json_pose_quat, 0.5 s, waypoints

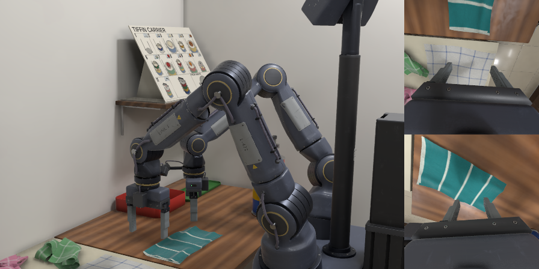R 416 15 89, -1 -1 -100, 49 -87 0, 56. L 421 258 116, 0 0 -100, -100 2 0, 92. Base. Camera -327 1354 625, 46 -87 -18, -88 -47 1
{"right": {"position": [0.416, 0.015, 0.089], "rotation": [0.002, 0.968, 0.252, -0.004], "gripper": 0.056}, "left": {"position": [0.421, 0.258, 0.116], "rotation": [0.001, 0.701, -0.713, 0.000], "gripper": 0.092}, "base": [0.000, 0.000, 0.000]}

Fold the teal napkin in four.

{"right": {"position": [0.424, 0.044, 0.091], "rotation": [0.001, 0.997, 0.075, -0.003], "gripper": 0.061}, "left": {"position": [0.430, 0.296, 0.136], "rotation": [0.002, 0.704, -0.710, 0.000], "gripper": 0.107}}
